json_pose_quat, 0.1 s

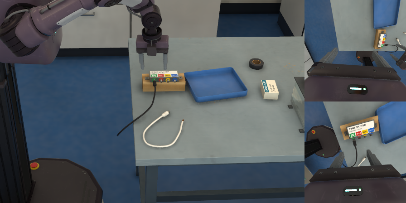R 465 37 147, 8 8 -99, 100 -6 7, 71. L 524 322 332, 0 0 -100, 0 -100 0, 110. Camera 468 -1499 1160, 0 79 -61, 100 2 3
{"right": {"position": [0.465, 0.037, 0.147], "rotation": [0.002, -0.727, -0.684, -0.054], "gripper": 0.071}, "left": {"position": [0.524, 0.322, 0.332], "rotation": [0.001, 1.000, 0.000, -0.001], "gripper": 0.110}}

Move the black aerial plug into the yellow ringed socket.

{"right": {"position": [0.465, 0.045, 0.132], "rotation": [0.002, -0.687, -0.725, -0.059]}, "left": {"position": [0.523, 0.322, 0.332], "rotation": [0.000, 1.000, 0.000, -0.001]}}
